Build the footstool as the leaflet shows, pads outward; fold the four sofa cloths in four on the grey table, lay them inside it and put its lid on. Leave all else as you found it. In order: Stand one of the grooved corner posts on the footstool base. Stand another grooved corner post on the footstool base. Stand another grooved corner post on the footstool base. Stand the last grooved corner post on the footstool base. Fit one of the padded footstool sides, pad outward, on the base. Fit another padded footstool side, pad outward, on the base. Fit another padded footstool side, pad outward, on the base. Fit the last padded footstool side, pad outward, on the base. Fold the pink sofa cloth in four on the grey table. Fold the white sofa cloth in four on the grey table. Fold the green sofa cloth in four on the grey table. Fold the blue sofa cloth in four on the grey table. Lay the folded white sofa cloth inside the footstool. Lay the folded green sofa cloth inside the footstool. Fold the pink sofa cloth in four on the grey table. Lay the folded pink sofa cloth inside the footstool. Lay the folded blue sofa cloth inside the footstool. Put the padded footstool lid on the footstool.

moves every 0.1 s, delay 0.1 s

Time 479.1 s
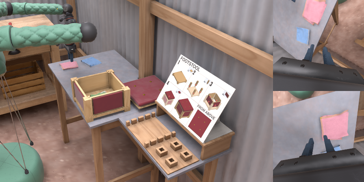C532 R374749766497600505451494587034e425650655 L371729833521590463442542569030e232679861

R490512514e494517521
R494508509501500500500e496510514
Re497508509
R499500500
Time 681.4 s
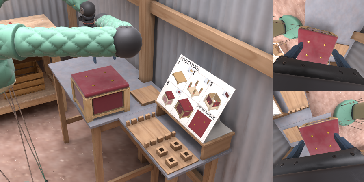C532 R454678623500600500411500455101e485599503 L428678675500600500589500545100e333596753

hold
hold
hold
hold
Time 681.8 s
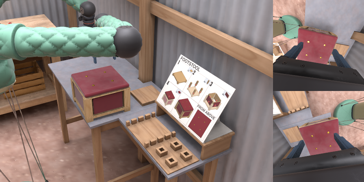C532 R455678623500600500411500455101e485599503 L429679675500600500589500545100e333596753

done
